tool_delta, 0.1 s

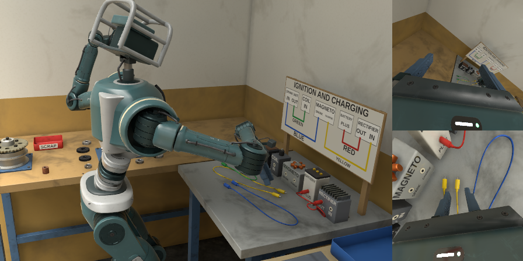R 293 669 1330, 46 86 -22, -43 0 -90, 34. L -230 269 1759, 92 29 28, 38 -41 -83, 110. Base. Camera 732, 1 34 94, 100 -3 0

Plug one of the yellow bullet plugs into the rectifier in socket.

R502498535500500500500 L500500500 B500500500
